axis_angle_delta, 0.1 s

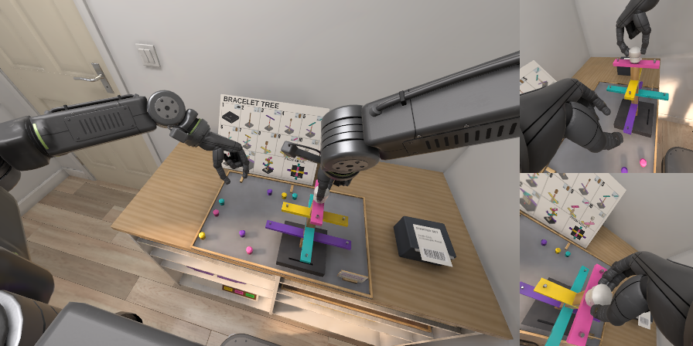R 435 -38 310, -16 4 -99, 96 -24 -17, 25, tips 12 20 104, 20 58 105, 5 58 105, -9 35 47, -18 35 43. L 435 161 299, -38 -32 -87, -64 77 -1, 17, tips 13 -19 105, 13 -61 106, 5 -36 62, -8 -34 56, -18 -33 50. Base. Camera 130 21 674, 65 17 -74, 26 -97 0

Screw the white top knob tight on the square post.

right position: 0.0 0.0 -0.1; rotation: -0.09 0.29 0.95 1.8; gripper: 1.1; thumb: 0.2 0.5 -0.1; index: -0.1 -0.3 0.0; middle: 0.0 -0.3 -0.1; ring: 0.0 -0.1 0.0; little: 0.0 0.0 0.0
left position: 0.0 0.0 0.0; thumb: 0.0 0.0 0.0; index: 0.0 0.0 0.0; middle: 0.0 0.0 0.0; ring: 0.0 0.0 0.0; little: 0.0 0.0 0.0
base: 0.0 0.0 0.0
